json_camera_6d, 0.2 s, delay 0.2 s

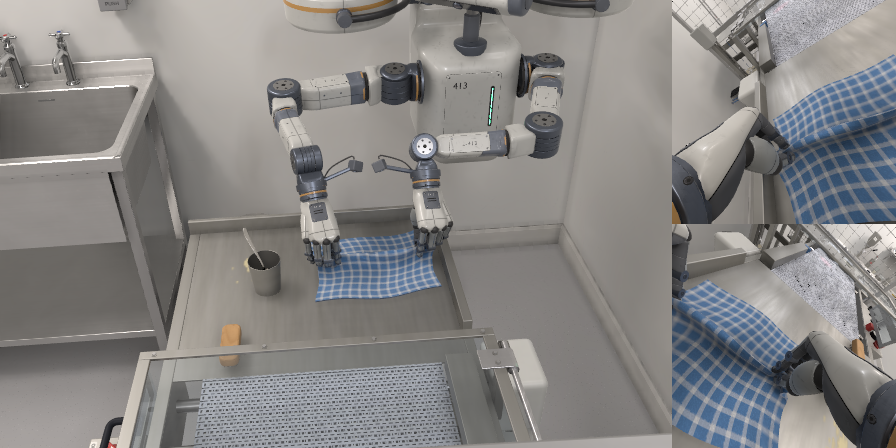R -7 77 1470, 11 80 59, 18 56 -81, 0, tips 16 39 125, 26 48 125, 3 49 126, -13 47 122, -28 49 110. L 183 58 1482, -6 83 55, -22 -55 81, 0, tips 16 -36 125, 17 -50 125, 6 -44 66, -10 -40 59, -21 -40 54. Camera 1837, -5 -82 -58
{"right": {"position": [-0.007, 0.077, 1.470], "rotation": [0.978, -0.195, 0.077, 0.176, 0.564, -0.807], "gripper": 0.000, "thumb": [0.016, 0.039, 0.125], "index": [0.026, 0.048, 0.125], "middle": [0.003, 0.049, 0.126], "ring": [-0.013, 0.047, 0.122], "little": [-0.028, 0.049, 0.110]}, "left": {"position": [0.183, 0.058, 1.482], "rotation": [-0.975, 0.072, -0.211, -0.215, -0.553, 0.805], "gripper": 0.000, "thumb": [0.016, -0.036, 0.125], "index": [0.017, -0.050, 0.125], "middle": [0.006, -0.044, 0.066], "ring": [-0.010, -0.040, 0.059], "little": [-0.021, -0.040, 0.054]}}

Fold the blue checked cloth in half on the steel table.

{"right": {"position": [-0.006, 0.070, 1.451], "rotation": [0.978, -0.196, 0.077, 0.176, 0.563, -0.807], "gripper": 0.000, "thumb": [0.017, 0.063, 0.115], "index": [0.020, 0.037, 0.120], "middle": [0.004, 0.042, 0.122], "ring": [-0.012, 0.047, 0.122], "little": [-0.028, 0.049, 0.110]}, "left": {"position": [0.184, 0.052, 1.462], "rotation": [-0.975, 0.072, -0.208, -0.213, -0.553, 0.805], "gripper": 0.000, "thumb": [0.018, -0.059, 0.115], "index": [0.022, -0.026, 0.113], "middle": [0.006, -0.044, 0.063], "ring": [-0.010, -0.041, 0.057], "little": [-0.021, -0.041, 0.051]}}
